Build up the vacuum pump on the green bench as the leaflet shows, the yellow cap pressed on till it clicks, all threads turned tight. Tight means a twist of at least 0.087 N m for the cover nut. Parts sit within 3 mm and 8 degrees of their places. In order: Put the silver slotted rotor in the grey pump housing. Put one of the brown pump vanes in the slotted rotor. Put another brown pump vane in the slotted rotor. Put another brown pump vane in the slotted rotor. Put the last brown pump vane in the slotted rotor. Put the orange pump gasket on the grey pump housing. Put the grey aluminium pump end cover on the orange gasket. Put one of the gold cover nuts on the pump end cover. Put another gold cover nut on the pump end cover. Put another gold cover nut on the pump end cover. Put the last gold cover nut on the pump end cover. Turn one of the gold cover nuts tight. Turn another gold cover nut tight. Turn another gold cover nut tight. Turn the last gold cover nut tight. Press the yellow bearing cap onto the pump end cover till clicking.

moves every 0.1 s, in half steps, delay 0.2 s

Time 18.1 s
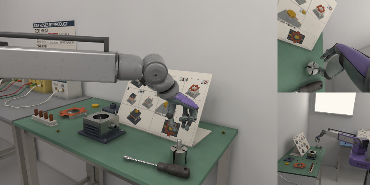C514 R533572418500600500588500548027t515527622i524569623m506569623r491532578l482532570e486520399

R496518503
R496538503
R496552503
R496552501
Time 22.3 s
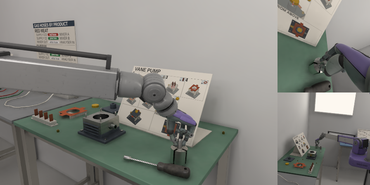C514 R533585418500600500588500548007t516537621i523559622m506560623r492529564l483531557e485531400

R498486498
hold
hold
R496482501500492500500
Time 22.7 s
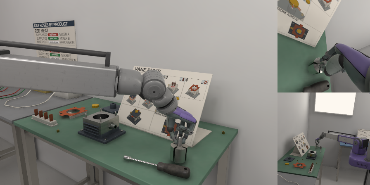C514 R533583418500600500588500548007t516538622i523558622m508561624r492529564l483531557e485529399

R496470501500484500500
R498456500500476500500
R498448500502472500500
R494444503502470500500
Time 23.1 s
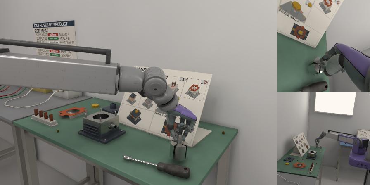C514 R533580418500600500585500553007t516537622i523558622m508561624r492529564l483531557e486527399

R487442508500470500500
R469442523500474498500i499491497m497483491
R449446536500482498500
R432458548
